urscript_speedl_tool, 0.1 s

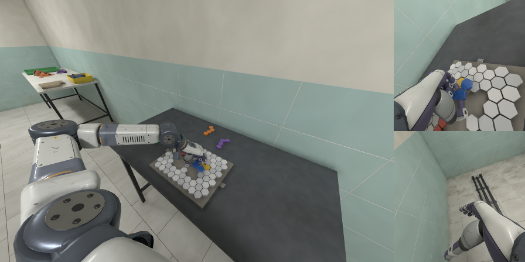R 596 261 -139, 51 64 57, 49 33 -81, 96, tips 15 -12 123, 21 106 124, 4 106 125, -13 107 122, -28 104 102. L -5 497 417, 0 100 0, -97 0 -25, 15, tips 17 -26 107, 18 -66 109, 6 -45 62, -10 -43 56, -22 -42 51. Base. Head 37 35. Camera 550, 0 58 81, 100 0 0

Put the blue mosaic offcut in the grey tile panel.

speedl(in_tool([0.000, 0.000, 0.000, 0.00, 0.00, 0.00]), a=5) # right
rq_move(0) # right
set_thumb([0.000, 0.000, 0.000]) # right
set_index([0.000, 0.000, 0.000]) # right
set_middle([0.000, 0.000, 0.000]) # right
set_ring([0.000, 0.000, 0.000]) # right
set_little([0.000, 0.000, 0.000]) # right
speedl(in_tool([-0.116, 0.170, 0.004, -0.03, 0.00, -0.23]), a=5) # left
rq_move(255) # left
set_thumb([0.000, 0.000, 0.000]) # left
set_index([0.000, 0.000, 0.000]) # left
set_middle([0.000, 0.000, 0.000]) # left
set_ring([0.000, 0.000, 0.000]) # left
set_little([0.000, 0.000, 0.000]) # left
set_base([0.000, 0.000, 0.00])
set_head([0.00, 0.00])
